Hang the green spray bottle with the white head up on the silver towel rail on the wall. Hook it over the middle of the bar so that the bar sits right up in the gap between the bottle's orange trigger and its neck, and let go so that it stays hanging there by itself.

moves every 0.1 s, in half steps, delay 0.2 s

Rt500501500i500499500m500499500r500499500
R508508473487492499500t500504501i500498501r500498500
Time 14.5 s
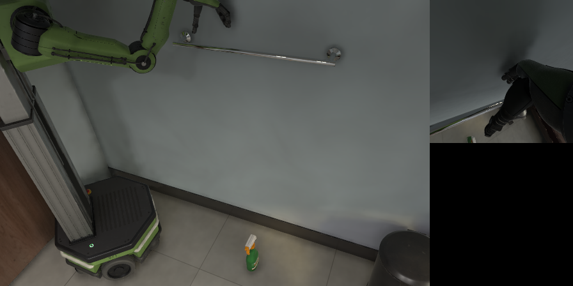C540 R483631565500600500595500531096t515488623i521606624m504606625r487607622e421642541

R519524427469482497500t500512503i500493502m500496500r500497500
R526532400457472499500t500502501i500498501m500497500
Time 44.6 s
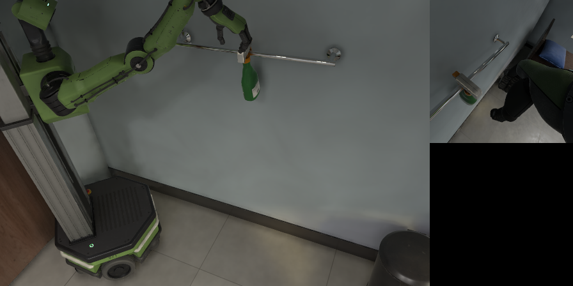C540 R500628521490595530595518476047t515516624i521578625m504578625r488578622e428628515

hold
R499502502
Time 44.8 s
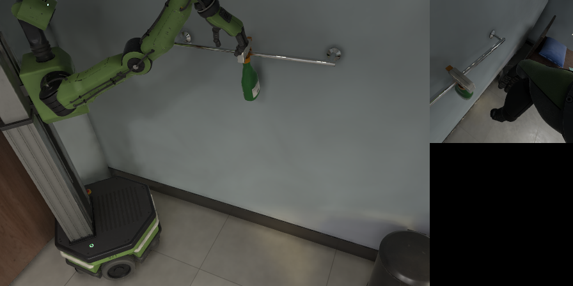C540 R497627515487595530595520477047t515516624i521578625m504578625r488578622e427627512

hold
hold
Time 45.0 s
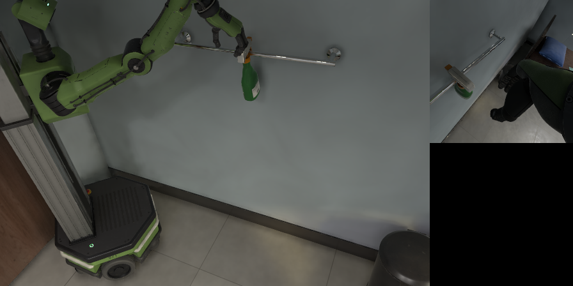C540 R497627516487595529595520477047t515516624i521578625m504578625r488578622e427627511

hold
hold
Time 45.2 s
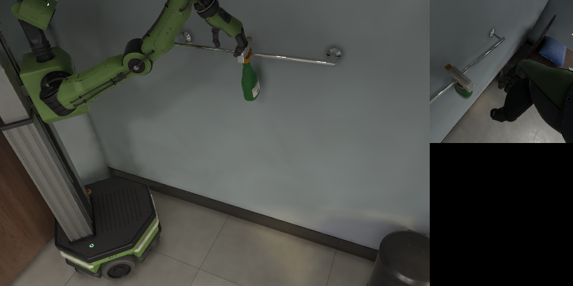C540 R497627515487595529595520477047t515516624i521578625m504578625r488578622e427627511

hold
hold
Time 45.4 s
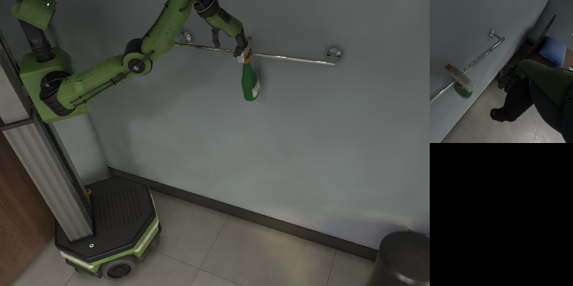C540 R497627515487595529595520477047t515516624i521578625m504578625r488578622e427627511

hold
hold
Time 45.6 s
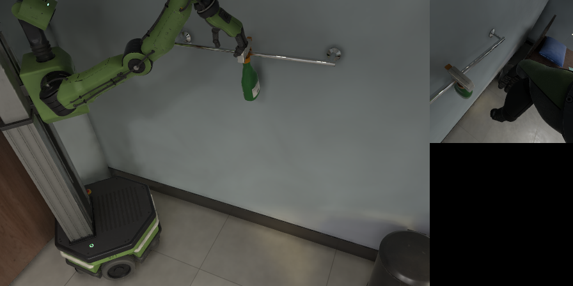C540 R497627515487595529595520477047t515516624i521578625m504578625r488578622e427627511

hold
hold
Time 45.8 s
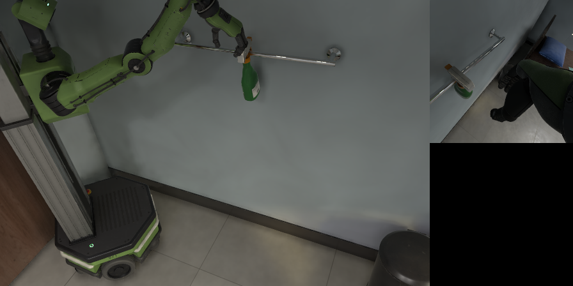C540 R497627515487595529595520477047t515516624i521578625m504578625r488578622e427627511

hold
hold
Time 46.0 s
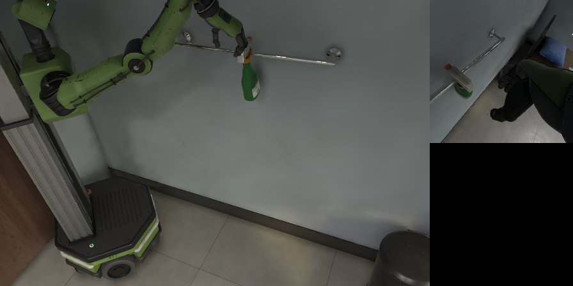C540 R497628515487595529595520477047t515516624i521578625m504578625r488578622e427627511

done
